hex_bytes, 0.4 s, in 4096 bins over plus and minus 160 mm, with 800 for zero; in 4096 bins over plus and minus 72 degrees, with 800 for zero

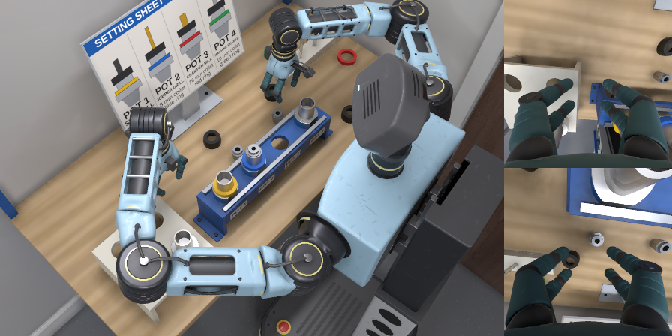R 81 1177 966, 0 100 0, -58 0 -81, 51, tips 19 -34 131, 19 33 131, -19 34 131, -19 -33 131. L -201 1128 653, 0 100 0, 62 0 78, 40, tips 19 28 131, 19 -28 131, -19 -28 131, -19 28 131. Base. Camera 1301, 0 86 52, 100 0 0

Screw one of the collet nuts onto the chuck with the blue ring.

74B75D8BE7FE8035F08A88008008008008008008008008008008008008028087FB800800800A3F800800800800800800800800800800800800800800800
